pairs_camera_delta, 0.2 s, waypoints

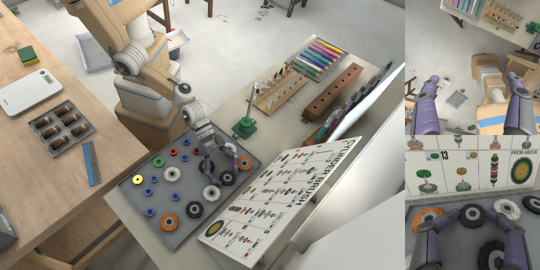R 80 135 857, 46 89 1, -85 44 -30, 50, tips 0 -33 146, 0 34 146. L 195 -685 844, -1 55 84, -37 77 -51, 126, tips 0 75 146, 0 -74 147. Base. Camera 804, 1 -55 -83

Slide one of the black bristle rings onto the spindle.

R: position x=+3 y=-31 z=-32 rotation rx=+0.2 ry=+0.0 rz=-0.1 grip=-14 thumb thumb_x=+0 thumb_y=+8 thumb_z=-1 index index_x=+0 index_y=-14 index_z=-3 | L: position x=+0 y=+0 z=+0 rotation rx=+0.0 ry=+0.1 rz=+0.0 | base forward=+0 left=+0 turn_left=+0.1
